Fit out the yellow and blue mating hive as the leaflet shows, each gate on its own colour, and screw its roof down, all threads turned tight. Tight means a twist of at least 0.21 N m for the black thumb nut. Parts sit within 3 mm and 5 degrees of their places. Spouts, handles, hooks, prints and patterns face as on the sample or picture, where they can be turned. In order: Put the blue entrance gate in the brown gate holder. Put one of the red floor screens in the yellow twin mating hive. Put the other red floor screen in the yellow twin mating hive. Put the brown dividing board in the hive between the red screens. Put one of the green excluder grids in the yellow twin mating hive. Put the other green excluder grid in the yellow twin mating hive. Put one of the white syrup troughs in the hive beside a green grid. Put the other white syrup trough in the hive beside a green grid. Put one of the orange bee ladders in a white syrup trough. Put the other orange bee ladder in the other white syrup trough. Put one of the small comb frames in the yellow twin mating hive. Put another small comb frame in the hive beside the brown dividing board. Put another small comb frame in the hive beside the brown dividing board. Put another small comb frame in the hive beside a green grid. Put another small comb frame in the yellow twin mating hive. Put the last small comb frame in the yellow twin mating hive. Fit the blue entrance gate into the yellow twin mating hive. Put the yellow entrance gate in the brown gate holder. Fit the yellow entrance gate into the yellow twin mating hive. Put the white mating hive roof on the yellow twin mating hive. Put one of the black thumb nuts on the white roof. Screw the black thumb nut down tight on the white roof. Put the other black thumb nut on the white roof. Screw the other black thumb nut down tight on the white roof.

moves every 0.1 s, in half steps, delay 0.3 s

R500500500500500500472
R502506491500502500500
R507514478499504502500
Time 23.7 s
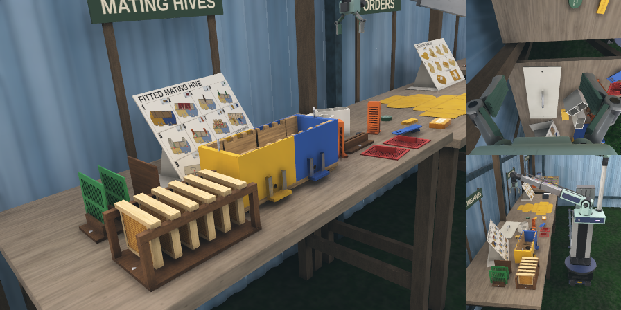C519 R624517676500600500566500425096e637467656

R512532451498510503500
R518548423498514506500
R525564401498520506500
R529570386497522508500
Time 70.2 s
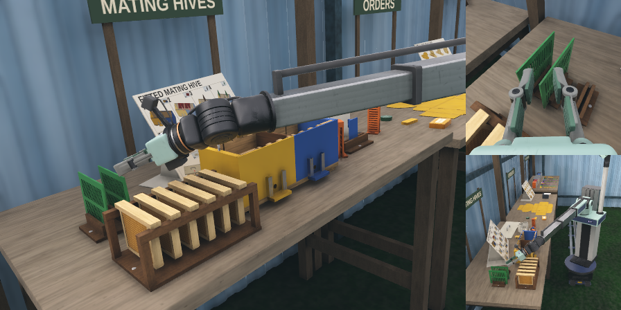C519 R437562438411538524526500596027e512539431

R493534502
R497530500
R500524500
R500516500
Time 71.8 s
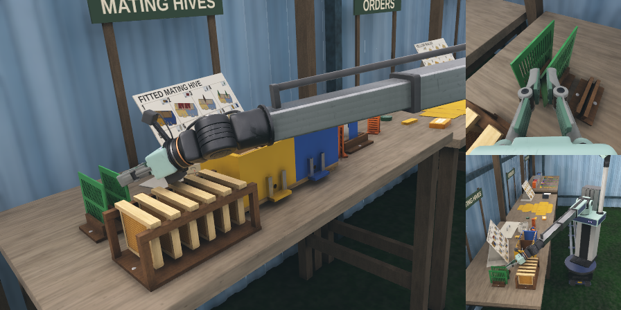C519 R436569438411538526528501596009e510546430

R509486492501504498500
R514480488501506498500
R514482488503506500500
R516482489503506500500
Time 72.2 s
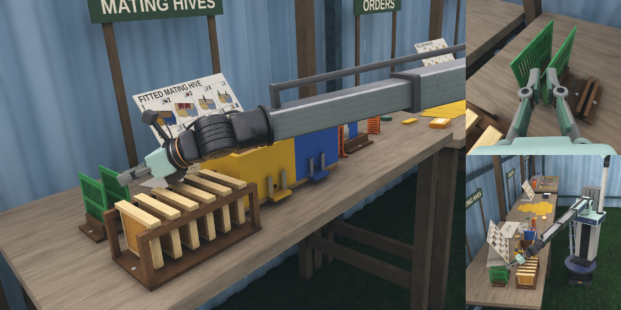C519 R436569438412538528530501595009e510545429

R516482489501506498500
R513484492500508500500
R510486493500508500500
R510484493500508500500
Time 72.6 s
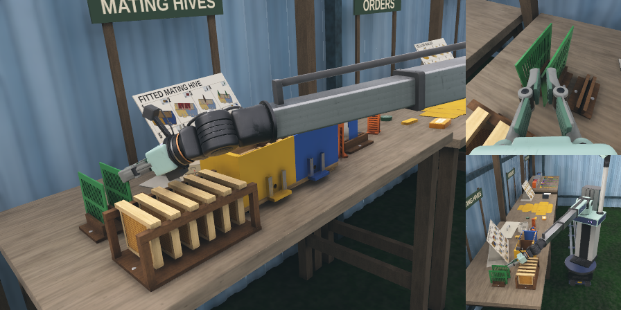C519 R438565436413538532534500594009e512542425

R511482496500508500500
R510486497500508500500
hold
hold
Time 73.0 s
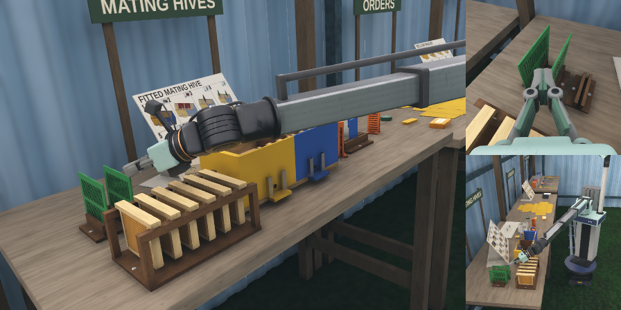C519 R440563435415538535538500592000e512540422

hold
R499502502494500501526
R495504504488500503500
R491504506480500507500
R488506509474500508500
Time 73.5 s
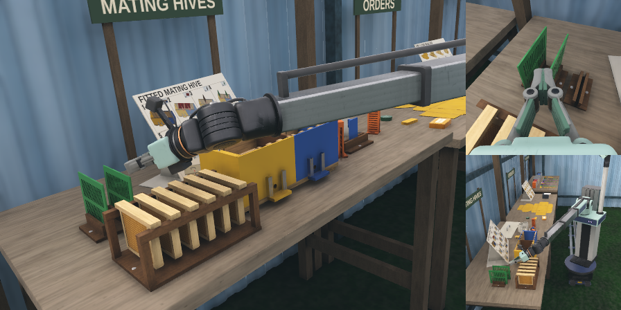C519 R441562434416538538541500591000e513539421

R488508509470500510500
R487508510470500510500
R488508509474500508500
R491506506478500506500
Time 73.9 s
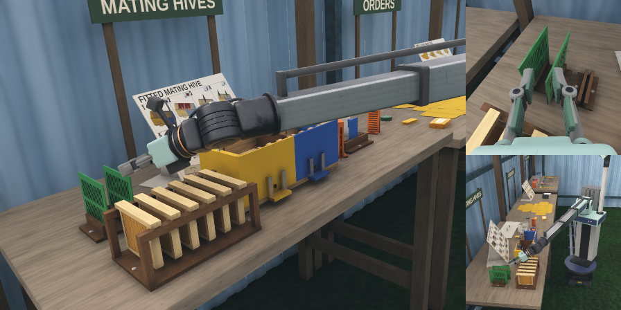C519 R440562435415539534541510591026e512539423

hold
hold
hold
hold
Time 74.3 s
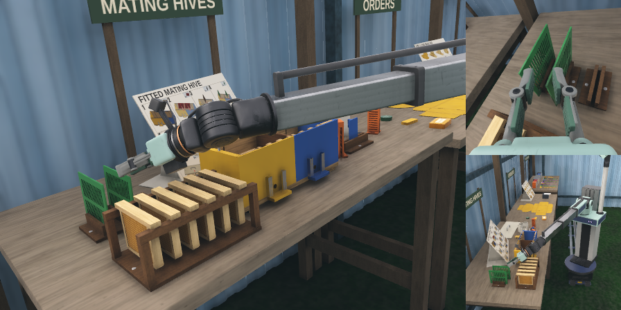C519 R438564437413540527540527588026e511540428

R496510502
R493522502500502500500
R493530502
R497528500
R500518500
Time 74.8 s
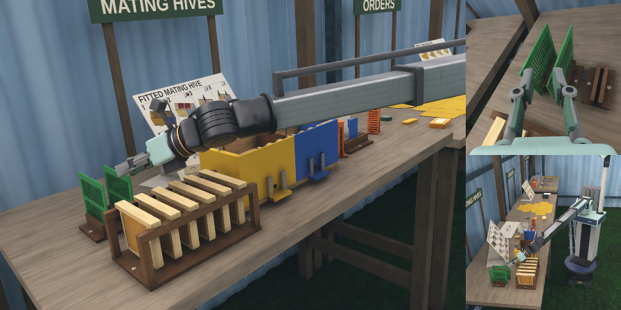C519 R438564437412540527540528587026e511540428

hold
hold
R500502500500500500474
hold
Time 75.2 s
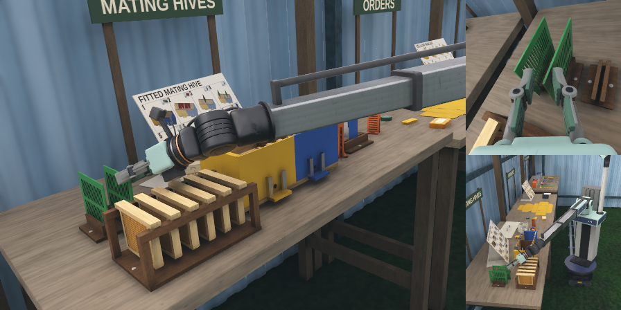C519 R437568437413540527540529587026e510544428

hold
hold
hold
hold
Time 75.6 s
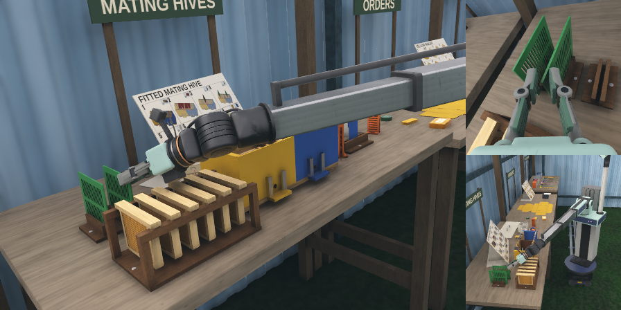C519 R437569437413540528540528587010e510544428

R500496493
R503492490499500502500
R504486485
R506484482499502502500
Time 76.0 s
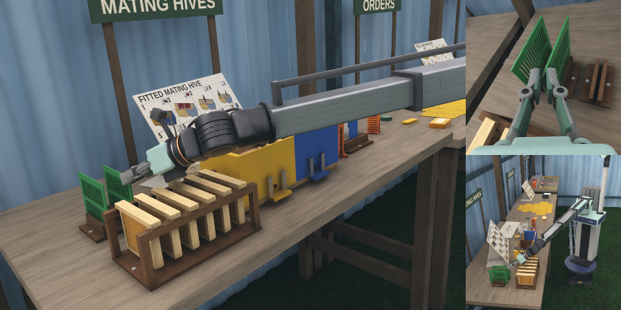C519 R437569438413541529542527587008e510544428

R506484482500502503500
R505486484
R502488487
R502492491498498503500
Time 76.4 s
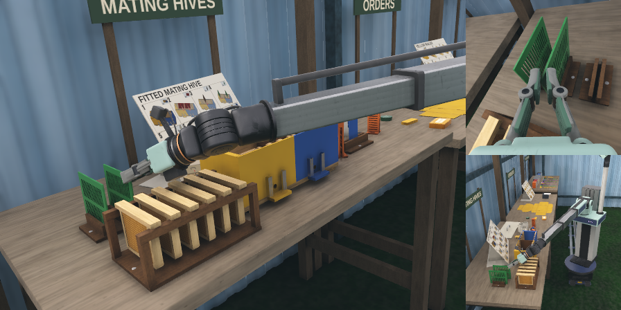C519 R438567436414541531543526586008e511542426

hold
hold
hold
R500494493498498503500
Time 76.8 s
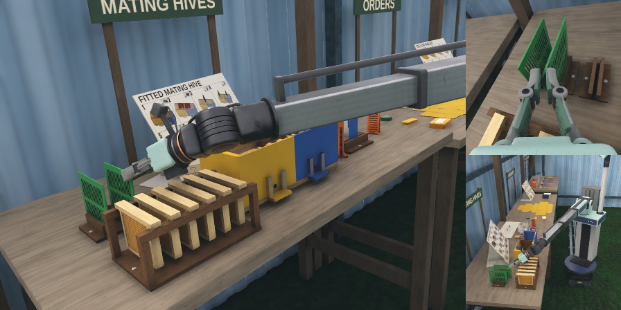C519 R439566435415541533545525586007e512541424

R502492491498500503500
R504488488498502503500
R504488488498502503500
R504486488498502503500
R506488489498502503500
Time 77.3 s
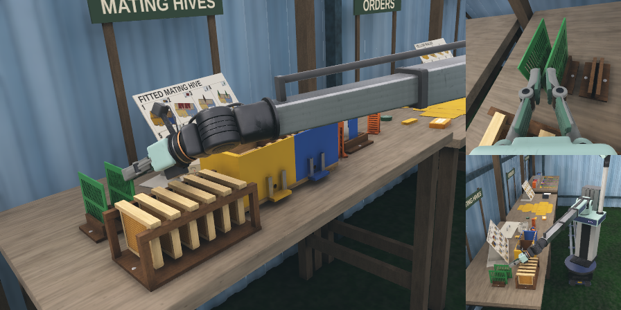C519 R440565434415541534546525585007e512541422

R506488489498502503500
R505488486499502504500
R505484486500502503500
R507482488
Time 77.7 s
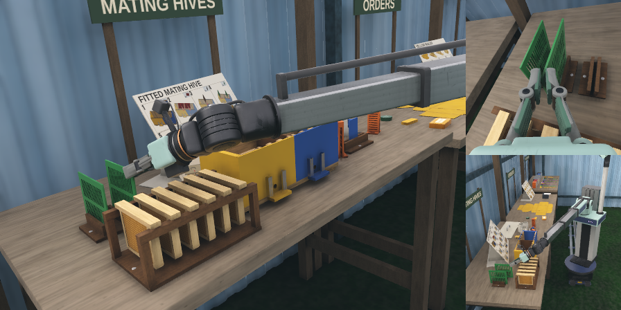C519 R441564434416541536548524584007e512539420

R507480490499502502500
R508482496
R505486496500502500500
hold
